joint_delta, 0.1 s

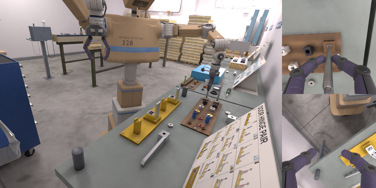R joints 142 35 -125 111 -75 37 74, 357 -290 1147, 0 0 -100, 12 99 0, 50, tips 0 -34 146, 0 33 147. L joints 105 58 -125 86 -68 9 61, 385 477 929, 0 0 -100, -55 83 0, 10, tips 0 13 146, 0 -14 147. Torso joints 563. Base. Camera 1127 -373 1311, -83 36 -42, 36 93 8

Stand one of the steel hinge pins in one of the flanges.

R500500500500500500500501t500499499i500500500 L500500500500500500500490t500494497i500508496 B500500500
